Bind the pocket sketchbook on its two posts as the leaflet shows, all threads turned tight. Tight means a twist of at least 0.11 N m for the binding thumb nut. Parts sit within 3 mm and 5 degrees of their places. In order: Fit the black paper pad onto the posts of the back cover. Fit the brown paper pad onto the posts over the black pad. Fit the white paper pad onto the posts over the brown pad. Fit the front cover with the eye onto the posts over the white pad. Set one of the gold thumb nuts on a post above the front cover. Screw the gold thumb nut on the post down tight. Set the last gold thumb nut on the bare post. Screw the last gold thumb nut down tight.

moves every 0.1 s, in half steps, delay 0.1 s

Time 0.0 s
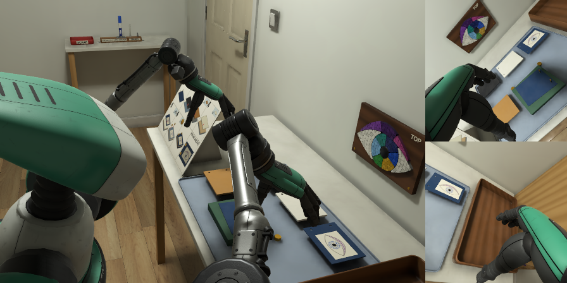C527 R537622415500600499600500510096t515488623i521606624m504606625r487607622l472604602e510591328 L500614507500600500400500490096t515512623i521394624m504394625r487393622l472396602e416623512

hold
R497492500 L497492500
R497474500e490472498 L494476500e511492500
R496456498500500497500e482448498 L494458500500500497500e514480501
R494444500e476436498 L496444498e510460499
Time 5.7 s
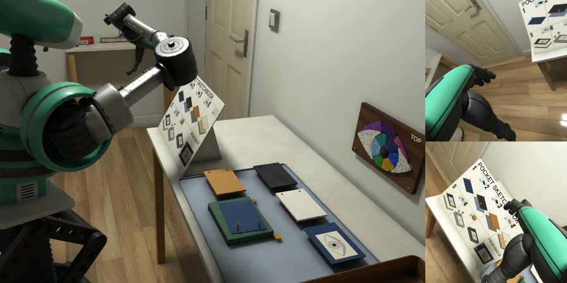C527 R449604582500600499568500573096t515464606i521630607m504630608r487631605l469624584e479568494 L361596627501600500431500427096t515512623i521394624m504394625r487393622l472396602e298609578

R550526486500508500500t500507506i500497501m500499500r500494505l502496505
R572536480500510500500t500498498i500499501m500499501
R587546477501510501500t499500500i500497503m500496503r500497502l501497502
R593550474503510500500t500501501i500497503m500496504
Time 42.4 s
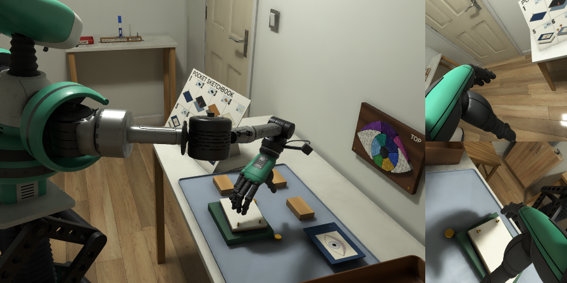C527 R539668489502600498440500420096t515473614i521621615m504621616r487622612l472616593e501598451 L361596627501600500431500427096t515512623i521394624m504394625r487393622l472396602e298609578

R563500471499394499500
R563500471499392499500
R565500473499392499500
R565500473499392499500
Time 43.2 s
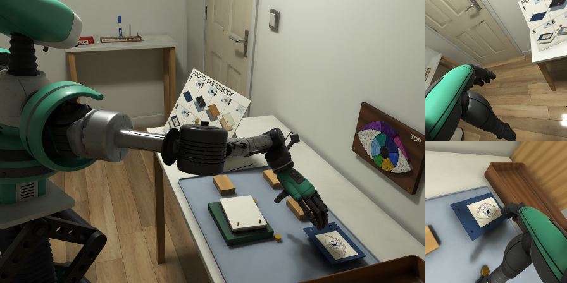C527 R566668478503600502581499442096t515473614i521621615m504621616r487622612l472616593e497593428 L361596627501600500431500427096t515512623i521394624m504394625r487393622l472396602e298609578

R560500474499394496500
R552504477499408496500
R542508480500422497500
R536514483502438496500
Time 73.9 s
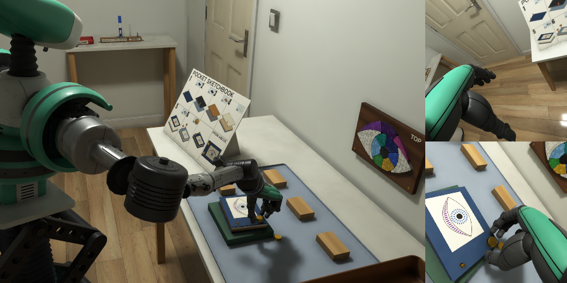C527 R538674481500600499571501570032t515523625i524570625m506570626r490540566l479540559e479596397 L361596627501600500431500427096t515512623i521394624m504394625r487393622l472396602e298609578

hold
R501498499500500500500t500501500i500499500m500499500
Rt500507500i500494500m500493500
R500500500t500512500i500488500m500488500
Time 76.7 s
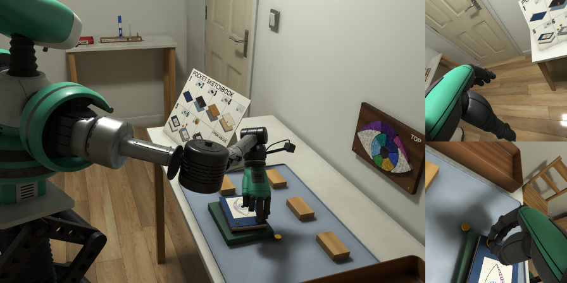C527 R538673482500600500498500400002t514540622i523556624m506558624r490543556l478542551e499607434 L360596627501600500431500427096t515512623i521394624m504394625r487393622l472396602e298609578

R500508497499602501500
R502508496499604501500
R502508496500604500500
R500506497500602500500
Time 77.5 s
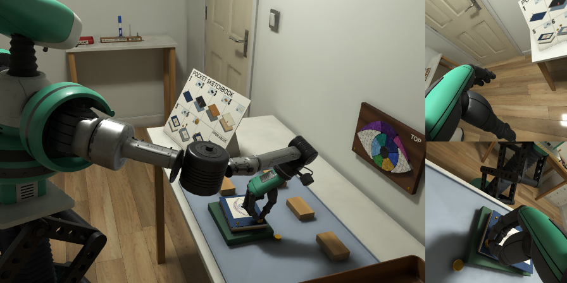C527 R538673482501600501400501497002t514539622i523555623m506558624r490543556l478542551e499611439 L361596627501600500431500427096t515512623i521394624m504394625r487393622l472396602e298609578

R500508494501602501500
R502508496501602501500
R500506497501604501500
R500506497500604500500t504516494i498494498
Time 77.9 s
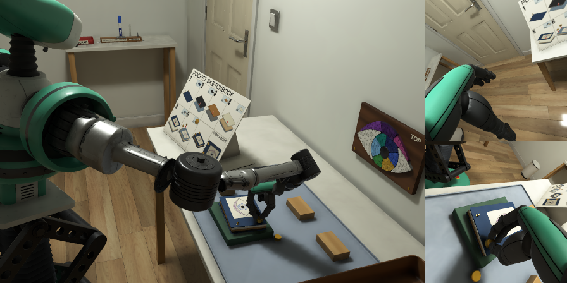C527 R538673482501600500425500566002t514540622i524556624m506558625r490543556l478542551e495609423 L361596627501600500431500427096t515512623i521394624m504394625r487393622l472396602e298609578

R500508497500602500500
R500508497501602501500
R500508497501604501500
R500508497500604500500
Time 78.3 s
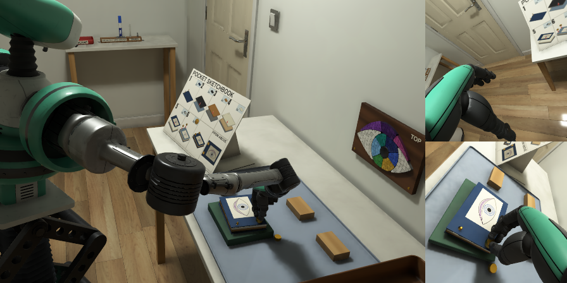C527 R538673481500600499492501600002t514540622i523556624m506558625r490543556l478542551e486599406 L360596627501600500431500427096t515512623i521394624m504394625r487393622l472396602e298609578

R500508497500592500500t503514494i499494498
R499506499503556500500
hold
hold
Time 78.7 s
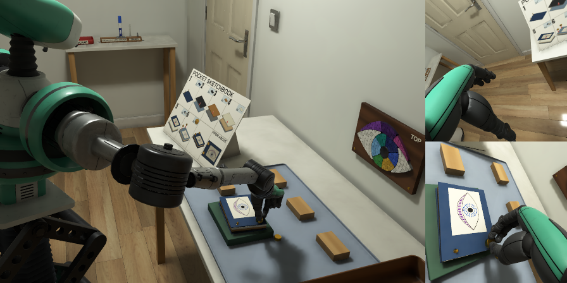C527 R538673481501600500543500590002t514540622i524556624m506558625r490543556l478542551e481591399 L360596627501600500431500427096t515512623i521394624m504394625r487393622l472396602e298609578

hold
R500498500t503512495i499495498m500493496
R500498500499498501500t502505498i499500500m500498498r500499502l500499501
R501498499500482500500t501492501i500508501m500506500r500499503l501498505
R501496499500460500500t501484502i501513501m500511500r500499506l501497506
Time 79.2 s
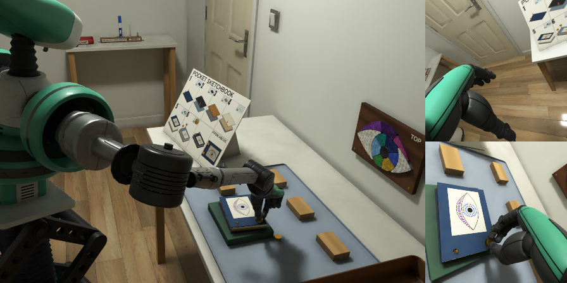C527 R538673481500600500543500590002t514540622i524556624m506558625r490542556l478541551e481591399 L361596627501600500431500427096t515512623i521394624m504394625r487393622l472396602e298609578

R501496499499438499500t500483503i501513502m500511501r500499505l501499506
R499498501500422500500t500490501i500507501
R501498501500408500500m500502500r500500502l500500502
R500500500500394500500r500500502l500500502
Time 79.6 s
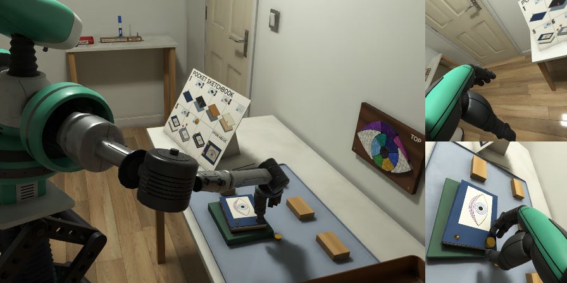C527 R538673481500600499502501600030t515525625i524570626m506570625r490541562l479539558e484596403 L361596627501600500431500427096t515512623i521394624m504394625r487393622l472396602e298609578

R500500500500384500500r500500502
R500502500499380499500r500500502
R500502500499380499500
R500500500499380499500e533522606
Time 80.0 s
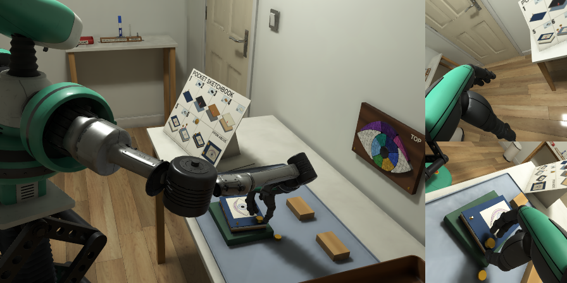C527 R538672481500600501427500569031t515524624i524570626m506570625r490541565l478539560e493609419 L361596627501600500431500427096t515512623i521394624m504394625r487393622l472396602e298609578

R500498500496380498500
R501498499497380497500
R501500499497380497500e512484554
R501500499497380497500e510466529
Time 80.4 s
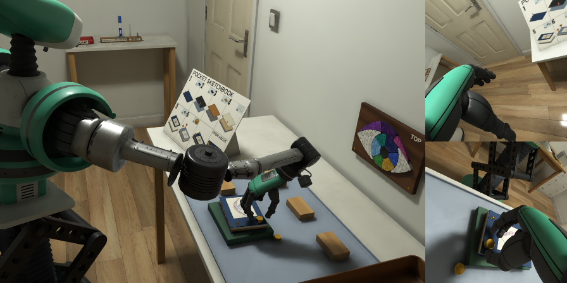C527 R538672481500600502401500487031t515524624i524570626m506570625r490541565l478539560e498612438 L361596627501600500431500427096t515512623i521394624m504394625r487393622l472396602e298609578

R501500499497380497500e508460512
R500502497497380497500
R501500499499382499500
R500500497499382499500e496480457
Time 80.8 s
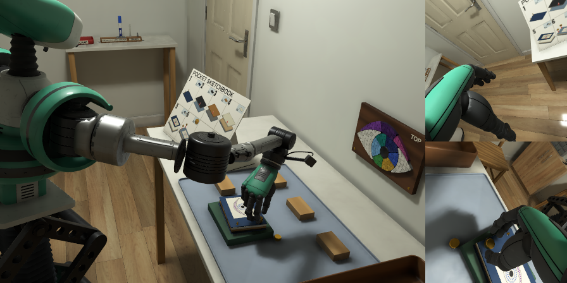C527 R538672481500600501448501414031t515524624i524570626m506570625r490541565l478539560e500605441 L361596627501600500431500427096t515512623i521394624m504394625r487393622l472396602e298609578

R500498500499382499500
R500500500500382500500
R500500500500382500500
R497502500500380500500
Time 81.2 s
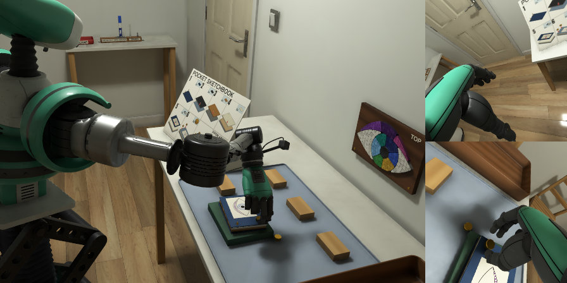C527 R538672481499600500534501406031t515524624i524570626m506570625r490541565l478539560e498601430 L361596627501600499431500427096t515512623i521394624m504394625r487393622l472396602e298609578

R499502501500380500500
R500504500501382499500
R499504499501382499500
R499504499501382499500
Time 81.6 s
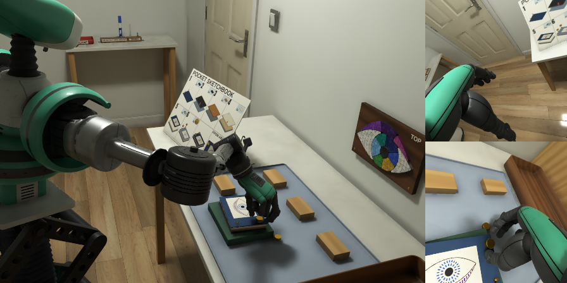C527 R538673481499600500595501467031t515524624i524570626m506570625r490541565l478539560e490599411 L361596627501600500431500427096t515512623i521394624m504394625r487393622l472396602e298609578

R501502499503388500500
R501502499503404500500
R501500499503420500500
R504500499503434500500
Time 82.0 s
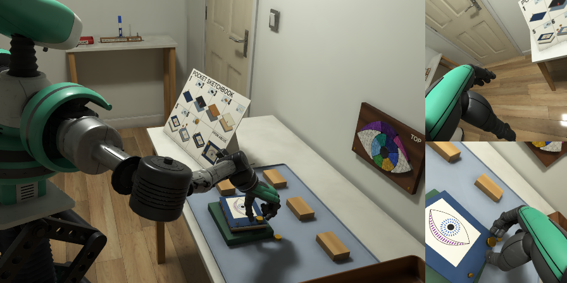C527 R537674481499600499588501547031t515524624i524570626m506570625r490541565l478539560e480597398 L361596627501600500431500427096t515512623i521394624m504394625r487393622l472396602e298609578

R506500497501462499500
R504500499501488499500
hold
hold
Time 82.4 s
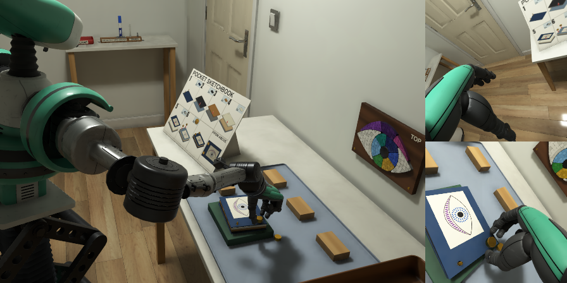C527 R538674481500600499569501572031t515524624i524570626m506570625r490541565l478539560e478596397 L361596627501600500431500427096t515512623i521394624m504394625r487393622l472396602e298609578

Rt500503500i500496500m500497500
R500498500t500508500i500490500m500492500
Rt500511500i500488500m500488500
Rt500510500i500494499m500493500
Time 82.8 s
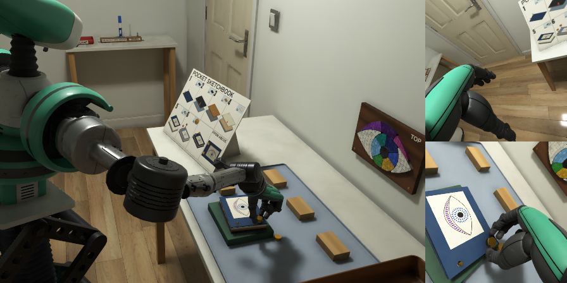C527 R538674481500600500570501572020t515529624i524564626m506565625r490541565l478539560e478596397 L361596627501600500431500427096t515512623i521394624m504394625r487393622l472396602e298609578

Rt500503500i500498499m500495500
Rt501505498i499494498m500498498l500500499
Rt502516494i498489497m500493496r500500498l501500497
Rt503524490i497485495m499489494r500500497
Rl501501497
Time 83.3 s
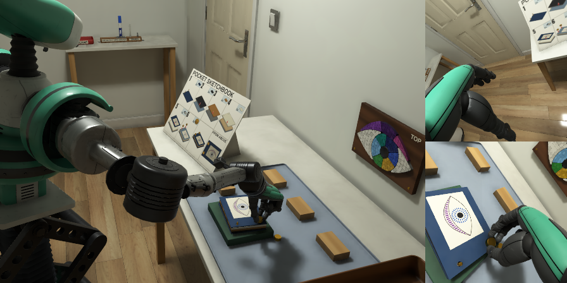C527 R538674481500600500570500572011t515533624i524560625m506559624r490541565l479539559e478596397 L361596627501600500431500427096t515512623i521394624m504394625r487393622l472396602e298609578

Rt502517494i498489496m500493497r500500497l501500497
Rt503513495r500500497l500500498
Rt503514495l500500498
Rt503515494i498491497m500492496r500501497l500501498
